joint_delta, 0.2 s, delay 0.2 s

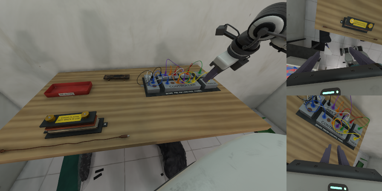R joints 76 104 -53 124 -96 91 17, 363 -517 180, 39 -26 -88, -2 -96 27, 26. L joints -19 136 36 92 133 -96 27, 411 326 287, 0 0 -100, 0 -100 0, 128. Torso joints 323. Base. Head -29 42. Camera 144 -40 440, 66 -36 -66, -48 -88 0

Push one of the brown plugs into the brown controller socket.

R493293581537519719551500 L500499500501500500500500
